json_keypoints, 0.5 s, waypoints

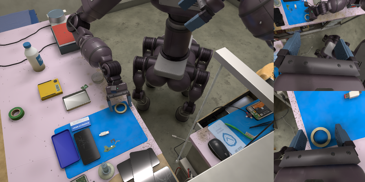R 614 -150 35, 58 41 -71, 58 -82 -1, 78. L 461 53 445, 19 -66 -73, -92 -38 10, 94. Camera 1074 82 811, -58 -19 -79, -31 95 0
{"right": {"points": [544.6, -199.6, 120.0, 585.3, -110.0, 35.6, 642.0, -190.0, 35.0]}, "left": {"points": [438.5, 131.2, 532.4, 408.6, 31.0, 450.4, 513.6, 74.1, 438.9]}}

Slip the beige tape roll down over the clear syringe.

{"right": {"points": [545.8, -199.9, 112.4, 597.2, -126.2, 27.8, 630.8, -173.5, 26.8]}, "left": {"points": [438.3, 131.4, 532.6, 408.5, 31.2, 450.6, 513.4, 74.2, 439.0]}}
